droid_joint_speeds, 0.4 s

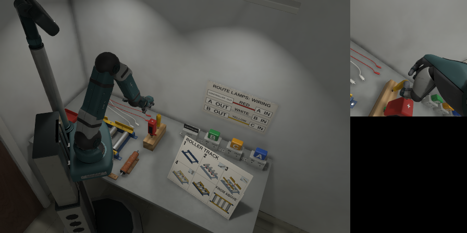R joints -42 24 136 -23 0, 392 324 266, 8 7 -99, 73 67 10, 10, tips 17 29 106, 17 65 108, 6 43 74. Torso joints 784. Base. Camera 169 -814 1473, 22 64 -73, 96 -26 7

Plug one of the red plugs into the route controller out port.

[-0.09, 0.62, -0.45, -0.09, -0.14, 0.89, 0.000, 0.000, 0.000, 0.000, 0.000, 0.000, 0.000, 0.000, 0.000, 0.000, 0.000, 0.000, 0.000]
